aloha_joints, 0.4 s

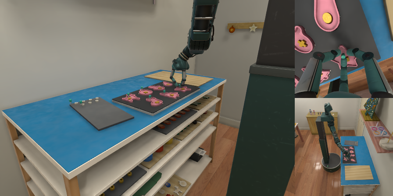R joints 61 38 51 40 -88 91, 387 -404 821, 0 0 -100, -89 -46 0, 18, tips 0 -17 152, 15 9 152, -15 9 152. Torso joints 702. Base. Camera -139 509 1115, 61 -71 -34, -76 -65 -1
[1.059, 0.670, 0.887, 0.696, -1.542, 1.585, 0.12, 0.000, -0.017, 0.152, 0.015, 0.009, 0.152, -0.015, 0.009, 0.152, 0.702, 0.000, 0.000, 0.000]

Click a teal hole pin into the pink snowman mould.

[1.059, 0.661, 0.949, 0.695, -1.582, 1.619, 0.13, 0.000, -0.018, 0.152, 0.015, 0.009, 0.152, -0.015, 0.009, 0.153, 0.702, 0.000, 0.000, 0.000]
